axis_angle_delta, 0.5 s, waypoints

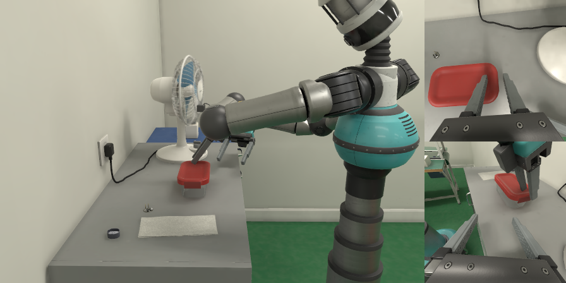R 432 103 55, -32 82 -48, 93 36 0, 80. L 480 227 78, 40 41 -82, 71 -70 0, 36. Camera -401 978 498, 69 -65 -30, -69 -73 -1

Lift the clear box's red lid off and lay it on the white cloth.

right position: 0.0 0.0 0.0
left position: 0.0 0.0 -0.2; rotation: -0.17 -0.46 -0.87 0.7; gripper: 0.0
